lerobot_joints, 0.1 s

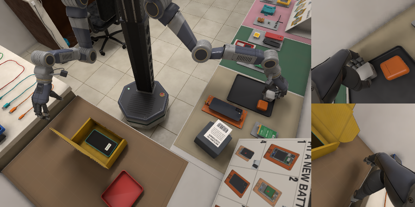R joints 3 26 -1 100 2 -80 -1, 569 -206 967, 14 0 -99, 99 0 14, 96, tips 15 -12 123, 21 106 124, 4 106 125, -13 107 122, -28 104 102. L joints 75 58 21 33 -13 -52 -8, 201 857 877, 0 0 -100, -18 -98 0, 43, tips 15 -17 125, 21 -76 126, 4 -75 125, -12 -76 122, -28 -77 109. Torso joints 623. Base. Camera 809 401 1639, -48 -16 -86, -24 97 -5
{"right_j1.pos": 2.6, "right_j2.pos": 25.9, "right_j3.pos": -0.8, "right_j4.pos": 99.7, "right_j5.pos": 1.5, "right_j6.pos": -80.4, "right_j7.pos": -1.5, "right_grip.pos": 100, "right_thumb_x.pos": 15.0, "right_thumb_y.pos": -12.0, "right_thumb_z.pos": 123.1, "right_index_x.pos": 21.1, "right_index_y.pos": 105.6, "right_index_z.pos": 124.2, "right_middle_x.pos": 4.0, "right_middle_y.pos": 106.2, "right_middle_z.pos": 125.3, "right_ring_x.pos": -12.5, "right_ring_y.pos": 106.7, "right_ring_z.pos": 121.6, "right_little_x.pos": -28.2, "right_little_y.pos": 104.4, "right_little_z.pos": 102.2, "left_j1.pos": 74.9, "left_j2.pos": 58.4, "left_j3.pos": 21.4, "left_j4.pos": 32.5, "left_j5.pos": -13.0, "left_j6.pos": -52.2, "left_j7.pos": -8.5, "left_grip.pos": 45, "left_thumb_x.pos": 15.2, "left_thumb_y.pos": -17.5, "left_thumb_z.pos": 124.6, "left_index_x.pos": 21.1, "left_index_y.pos": -76.2, "left_index_z.pos": 125.8, "left_middle_x.pos": 4.4, "left_middle_y.pos": -75.0, "left_middle_z.pos": 125.4, "left_ring_x.pos": -12.5, "left_ring_y.pos": -76.3, "left_ring_z.pos": 121.7, "left_little_x.pos": -27.9, "left_little_y.pos": -77.3, "left_little_z.pos": 109.3, "t1.pos": 623.1, "forward.pos": 0.0, "left.pos": 0.0, "turn_left.pos": 0.0}

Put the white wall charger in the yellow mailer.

{"right_j1.pos": 2.6, "right_j2.pos": 25.9, "right_j3.pos": -0.8, "right_j4.pos": 99.8, "right_j5.pos": 1.5, "right_j6.pos": -80.4, "right_j7.pos": -1.5, "right_grip.pos": 100, "right_thumb_x.pos": 14.9, "right_thumb_y.pos": -11.9, "right_thumb_z.pos": 123.1, "right_index_x.pos": 21.1, "right_index_y.pos": 105.6, "right_index_z.pos": 124.3, "right_middle_x.pos": 3.9, "right_middle_y.pos": 106.2, "right_middle_z.pos": 125.3, "right_ring_x.pos": -12.6, "right_ring_y.pos": 106.7, "right_ring_z.pos": 121.6, "right_little_x.pos": -28.2, "right_little_y.pos": 104.3, "right_little_z.pos": 102.2, "left_j1.pos": 74.9, "left_j2.pos": 58.4, "left_j3.pos": 21.4, "left_j4.pos": 32.5, "left_j5.pos": -13.1, "left_j6.pos": -52.3, "left_j7.pos": -8.5, "left_grip.pos": 25, "left_thumb_x.pos": 15.2, "left_thumb_y.pos": -24.1, "left_thumb_z.pos": 124.5, "left_index_x.pos": 21.1, "left_index_y.pos": -73.8, "left_index_z.pos": 125.7, "left_middle_x.pos": 4.4, "left_middle_y.pos": -69.7, "left_middle_z.pos": 124.9, "left_ring_x.pos": -12.5, "left_ring_y.pos": -68.2, "left_ring_z.pos": 121.7, "left_little_x.pos": -27.8, "left_little_y.pos": -70.2, "left_little_z.pos": 109.3, "t1.pos": 623.1, "forward.pos": 0.0, "left.pos": 0.0, "turn_left.pos": 0.0}
